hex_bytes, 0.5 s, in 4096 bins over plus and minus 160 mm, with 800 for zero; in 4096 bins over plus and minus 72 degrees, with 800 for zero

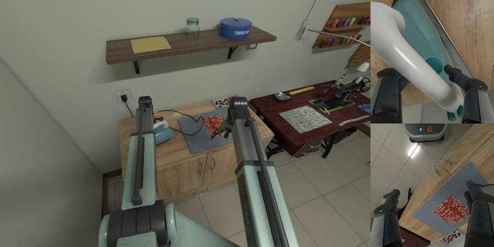R 213 644 478, 0 100 0, -90 0 44, 126, tips 0 -75 146, 12 74 147, -12 74 147. L -209 760 636, 0 100 0, -1 0 -100, 46, tips 0 32 145, 12 -31 146, -12 -31 147. Camera 856, 0 73 68, 100 0 0

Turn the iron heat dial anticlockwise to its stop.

8008008008008008000008008008008008008008008008007EA81A7FD800800800B7F8007A37F580083D7FA80084B7F2
